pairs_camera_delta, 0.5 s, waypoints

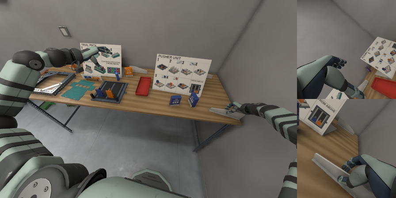R 563 84 705, -20 58 79, 39 -69 61, 19, tips 13 24 104, 20 56 105, 5 56 105, -8 34 55. L -227 -203 527, 44 20 88, -47 88 3, 81, tips 13 10 103, 18 -89 104, 3 -90 105, -11 -90 102. Base. Camera 636, 0 -66 -75

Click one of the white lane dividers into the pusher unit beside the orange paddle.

R: position x=-1 y=+6 z=+6 rotation rx=+0.1 ry=+0.1 rz=+0.0 grip=-15 thumb thumb_x=+0 thumb_y=+6 thumb_z=+0 index index_x=+0 index_y=-10 index_z=+0 middle middle_x=+0 middle_y=-9 middle_z=+0 ring ring_x=+0 ring_y=+0 ring_z=+1 | L: position x=-1 y=+0 z=+0
